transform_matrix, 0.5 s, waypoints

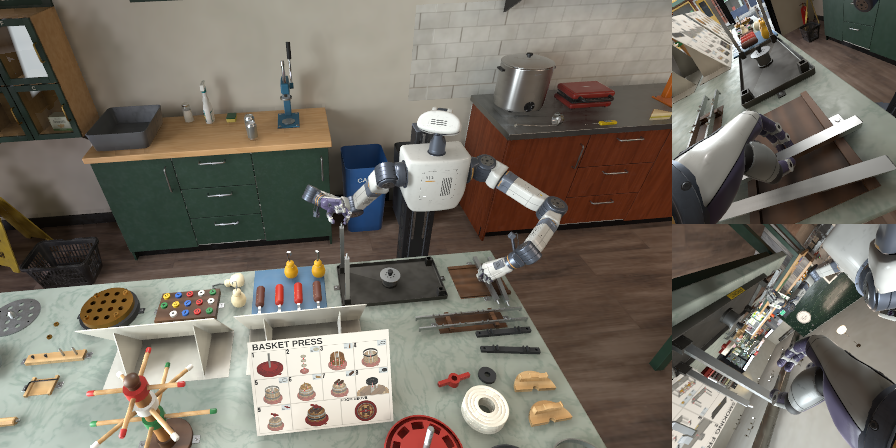R 249 -461 201, 100 2 0, -2 100 -2, 36, tips 15 21 124, 24 72 125, 6 72 125, -10 40 66, -21 39 59. L 487 127 26, -26 0 -97, 0 100 0, 10, tips 15 -33 124, 24 -59 125, 7 -59 126, -9 -40 61, -21 -40 55. Base. Camera 1623 -580 1274, -78 6 -62, 10 99 -3
right matrix: -0.002 -0.023 1.000 0.249 -0.018 1.000 0.022 -0.461 -1.000 -0.018 -0.003 0.201; gripper: 0.036; thumb: 0.015 0.021 0.124; index: 0.024 0.072 0.125; middle: 0.006 0.072 0.125; ring: -0.010 0.040 0.066; little: -0.021 0.039 0.059
left matrix: -0.967 0.000 -0.256 0.487 0.000 1.000 -0.001 0.127 0.256 -0.001 -0.967 0.026; gripper: 0.010; thumb: 0.015 -0.033 0.124; index: 0.024 -0.059 0.125; middle: 0.007 -0.059 0.126; ring: -0.009 -0.040 0.061; little: -0.021 -0.040 0.055
base: 0.000 0.000 0.000

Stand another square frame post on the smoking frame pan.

right matrix: -0.002 -0.023 1.000 0.249 -0.018 1.000 0.023 -0.461 -1.000 -0.018 -0.003 0.201; thumb: 0.015 0.022 0.124; middle: 0.006 0.073 0.125; little: -0.021 0.039 0.060
left matrix: -0.969 0.004 -0.248 0.486 0.007 1.000 -0.009 0.126 0.248 -0.010 -0.969 0.056; gripper: 0.000; thumb: 0.017 -0.055 0.116; index: 0.022 -0.049 0.122; middle: 0.005 -0.047 0.120; ring: -0.010 -0.040 0.057; little: -0.021 -0.041 0.052
